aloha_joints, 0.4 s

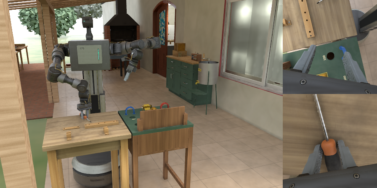R joints 68 4 -111 88 -69 -18 145, 398 -55 15, -6 -4 -100, 49 -87 0, 33. L joints 108 56 -103 109 -71 29 42, 468 300 349, -11 -42 -90, -96 26 -1, 56. Torso joints 879. Base. Camera 2307 184 747, -95 12 -28, 13 99 -1
[1.881, 0.982, -1.796, 1.897, -1.247, 0.514, 0.732, 0.51, 1.185, 0.075, -1.931, 1.533, -1.211, -0.314, 2.524, 0.30, 0.879, 0.000, 0.000, 0.000]

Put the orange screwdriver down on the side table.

[1.880, 0.983, -1.796, 1.897, -1.247, 0.514, 0.731, 0.51, 1.203, 0.078, -1.918, 1.560, -1.235, -0.306, 2.548, 0.30, 0.879, 0.000, 0.000, 0.000]
